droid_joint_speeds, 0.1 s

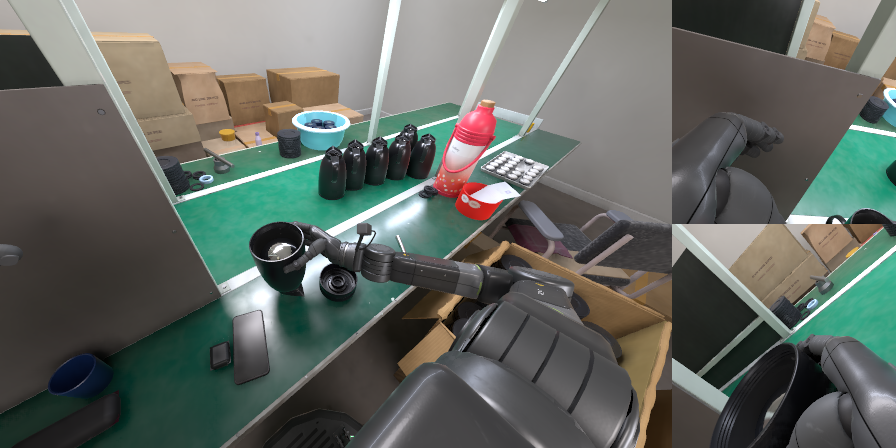R joints -5 63 -14 126 -7 -7 146, 445 -197 188, 36 92 -14, 93 -36 0, 96, tips 15 -14 121, 21 114 118, 4 115 121, -13 115 117, -28 107 101. L joints 83 44 -31 133 71 -92 108, 412 91 448, 20 -77 -61, -97 -25 0, 96, tips 15 12 123, 21 -106 124, 4 -106 125, -13 -107 122, -28 -104 102. Torso joints 228. Camera 110 -55 601, 55 -49 -68, -62 -78 6

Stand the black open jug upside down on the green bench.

[-0.21, -0.16, 0.08, -0.04, -0.09, 0.11, -0.11, 0.00, 0.000, 0.000, 0.000, 0.000, 0.000, 0.000, 0.000, 0.000, 0.000, 0.000, 0.000, 0.000, 0.000, 0.000, 0.000, 0.00, 0.00, 0.00, 0.00, 0.00, 0.00, 0.00, 0.00, 0.000, 0.000, 0.000, 0.000, 0.000, 0.000, 0.000, 0.000, 0.000, 0.000, 0.000, 0.000, 0.000, 0.000, 0.000, 0.000]
